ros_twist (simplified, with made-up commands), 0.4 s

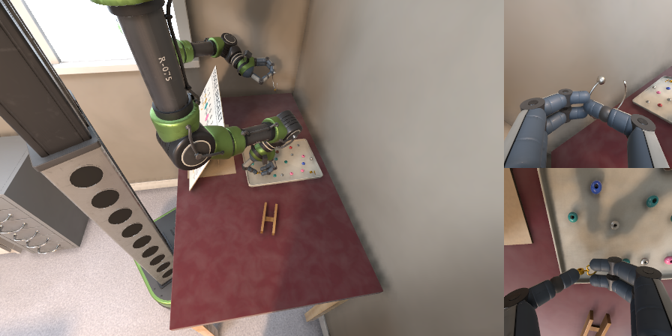R 349 -196 32, -2 1 -100, 88 -47 -2, 12, tips 0 -19 129, 12 11 132, -12 9 131. L 629 64 231, 63 -77 -14, -72 -51 -47, 0, tips 0 3 129, 12 -6 132, -12 -6 132. Base. Camera -38 -600 732, 42 49 -77, 78 -63 2

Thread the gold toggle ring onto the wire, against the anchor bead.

right_twist: {linear: {x: 0.019, y: 0.018, z: 0.032}, angular: {x: 0.20, y: -0.17, z: -0.03}}
right_gripper: {position: 0.000}
right_thumb: {thumb_x: 0.000, thumb_y: 0.000, thumb_z: 0.000}
right_index: {index_x: 0.000, index_y: 0.000, index_z: 0.000}
right_middle: {middle_x: 0.000, middle_y: 0.000, middle_z: 0.000}
left_twist: {linear: {x: 0.000, y: 0.000, z: 0.000}, angular: {x: 0.00, y: 0.00, z: 0.00}}
left_gripper: {position: 0.000}
left_thumb: {thumb_x: 0.000, thumb_y: 0.000, thumb_z: 0.000}
left_index: {index_x: 0.000, index_y: 0.000, index_z: 0.000}
left_middle: {middle_x: 0.000, middle_y: 0.000, middle_z: 0.000}
cmd_vel: {linear: {x: 0.000, y: 0.000}, angular: {z: 0.000}}
